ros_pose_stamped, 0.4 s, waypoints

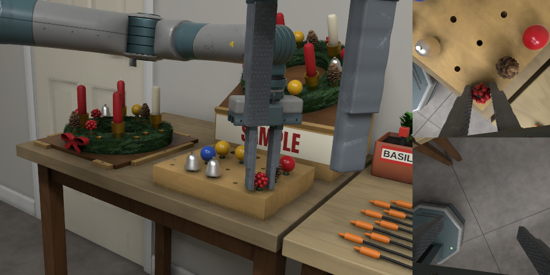R 456 -394 268, 0 0 -100, 0 -100 0, 128. L 644 -29 62, 0 0 -100, 99 -15 0, 30. Base. Camera 244 -697 358, 38 89 -26, 92 -38 4
right_pose: {position: {x: 0.4563, y: -0.3941, z: 0.2685}, orientation: {x: -1.000, y: 0.000, z: 0.001, w: 0.001}}
right_gripper: {position: 0.1280}
left_pose: {position: {x: 0.6440, y: -0.0286, z: 0.0621}, orientation: {x: 0.758, y: 0.652, z: 0.000, w: 0.001}}
left_gripper: {position: 0.0301}
base: {forward: 0.0000, left: 0.0000, turn_left: 0.000}

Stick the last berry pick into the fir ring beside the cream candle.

right_pose: {position: {x: 0.4565, y: -0.3941, z: 0.2684}, orientation: {x: -1.000, y: 0.000, z: 0.001, w: 0.001}}
left_pose: {position: {x: 0.6440, y: -0.0285, z: 0.0700}, orientation: {x: 0.758, y: 0.652, z: 0.000, w: 0.002}}
left_gripper: {position: 0.0000}
base: {forward: 0.0000, left: 0.0001, turn_left: 0.000}
